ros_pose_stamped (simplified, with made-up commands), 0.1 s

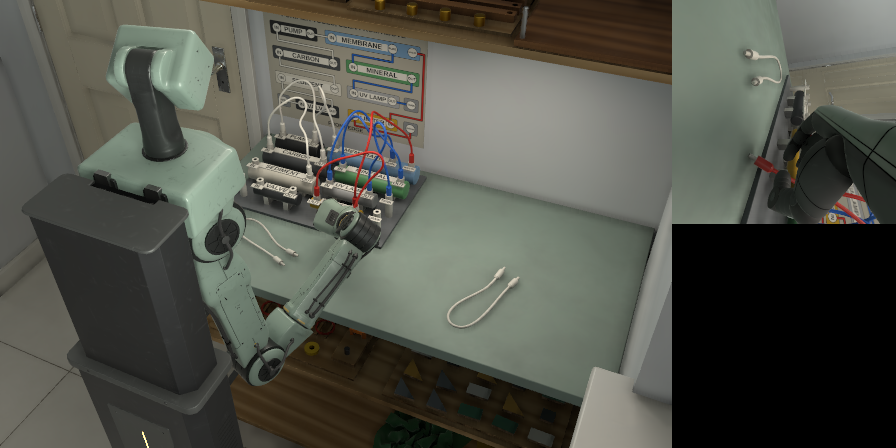R 570 -19 50, 71 -1 -71, 13 98 12, 7, tips 23 38 128, 24 75 129, 8 52 88, -13 48 78. Base. Camera -666 -654 1249, 67 36 -65, 44 -90 -4
pose: {position: {x: 0.5699, y: -0.0187, z: 0.0503}, orientation: {x: 0.084, y: 0.920, z: 0.031, w: 0.381}}
gripper: {position: 0.0068}
thumb: {thumb_x: 0.0227, thumb_y: 0.0377, thumb_z: 0.1276}
index: {index_x: 0.0238, index_y: 0.0750, index_z: 0.1294}
middle: {middle_x: 0.0082, middle_y: 0.0523, middle_z: 0.0883}
ring: {ring_x: -0.0134, ring_y: 0.0485, ring_z: 0.0785}
base: {forward: 0.0000, left: 0.0000, turn_left: 0.000}

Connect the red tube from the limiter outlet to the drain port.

pose: {position: {x: 0.5808, y: -0.0185, z: 0.0416}, orientation: {x: 0.084, y: 0.920, z: 0.031, w: 0.381}}
gripper: {position: 0.0047}
thumb: {thumb_x: 0.0227, thumb_y: 0.0379, thumb_z: 0.1274}
index: {index_x: 0.0237, index_y: 0.0741, index_z: 0.1296}
middle: {middle_x: 0.0082, middle_y: 0.0523, middle_z: 0.0884}
base: {forward: 0.0001, left: 0.0000, turn_left: 0.000}
